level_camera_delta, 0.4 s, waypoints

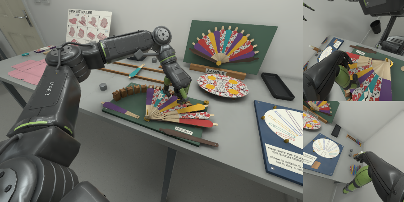R 556 89 34, 0 100 0, 58 0 82, 96, tips 15 -12 123, 21 106 124, 4 106 125, -13 107 122, -28 104 102. L 83 326 394, 1 100 -3, -61 3 79, 21, tips 16 -21 106, 17 -72 107, 6 -43 74, -10 -40 66, -22 -39 60. Base. Head 35 40. Camera 1251, 0 64 77, 100 0 0

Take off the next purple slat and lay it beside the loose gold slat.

R499500501 L432502529500426498499t500501501i500500500m500500500r500500500l501500499 B500500500
